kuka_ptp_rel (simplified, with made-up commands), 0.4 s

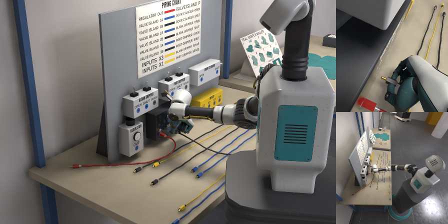R joints 11 47 66 20 -75 114, 387 -677 42, 38 7 -92, -47 -85 -26, 1, tips 19 35 105, 18 58 107, 7 45 62, -10 44 55, -22 42 50. Torso joints 414. Base. Camera 152 1153 963, 13 -91 -40, -99 -14 -1

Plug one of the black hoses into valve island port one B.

GRIP(0.0)
SET_thumb({thumb_x -1.4, thumb_y -7.5, thumb_z 5.0})
SET_index({index_x -1.7, index_y 5.6, index_z 5.0})
SET_middle({middle_x 0.0, middle_y 0.0, middle_z -1.1})
